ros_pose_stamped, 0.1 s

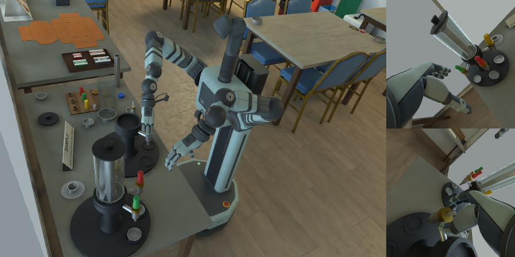R 461 61 961, 0 0 -100, 40 92 0, 42, tips 12 12 104, 20 67 106, 5 67 105, -8 34 55. L 502 399 1140, 0 -1 -100, -100 -6 0, 81, tips 13 10 103, 18 -89 104, 3 -89 105, -11 -90 102. Base. Camera 918 997 1939, -45 -60 -66, -87 47 16
right_pose: {position: {x: 0.4615, y: 0.0607, z: 0.9609}, orientation: {x: -0.205, y: -0.979, z: -0.001, w: 0.002}}
right_gripper: {position: 0.0424}
right_thumb: {thumb_x: 0.0122, thumb_y: 0.0117, thumb_z: 0.1044}
right_index: {index_x: 0.0198, index_y: 0.0667, index_z: 0.1056}
right_middle: {middle_x: 0.0053, middle_y: 0.0667, middle_z: 0.1051}
right_ring: {ring_x: -0.0082, ring_y: 0.0341, ring_z: 0.0552}
left_pose: {position: {x: 0.5017, y: 0.3986, z: 1.1404}, orientation: {x: 0.726, y: -0.687, z: 0.001, w: 0.003}}
left_gripper: {position: 0.0806}
left_thumb: {thumb_x: 0.0126, thumb_y: 0.0103, thumb_z: 0.1033}
left_index: {index_x: 0.0177, index_y: -0.0890, index_z: 0.1043}
left_middle: {middle_x: 0.0034, middle_y: -0.0895, middle_z: 0.1053}
left_ring: {ring_x: -0.0106, ring_y: -0.0901, ring_z: 0.1021}
base: {forward: 0.0000, left: 0.0000, turn_left: 0.000}

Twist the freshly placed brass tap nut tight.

right_pose: {position: {x: 0.4622, y: 0.0614, z: 0.9606}, orientation: {x: 0.041, y: -0.999, z: 0.001, w: 0.003}}
right_thumb: {thumb_x: 0.0122, thumb_y: 0.0127, thumb_z: 0.1044}
right_index: {index_x: 0.0198, index_y: 0.0658, index_z: 0.1056}
right_middle: {middle_x: 0.0053, middle_y: 0.0669, middle_z: 0.1053}
right_ring: {ring_x: -0.0082, ring_y: 0.0341, ring_z: 0.0553}
left_pose: {position: {x: 0.5015, y: 0.4000, z: 1.1401}, orientation: {x: 0.726, y: -0.687, z: 0.001, w: 0.002}}
base: {forward: 0.0001, left: -0.0001, turn_left: 0.000}
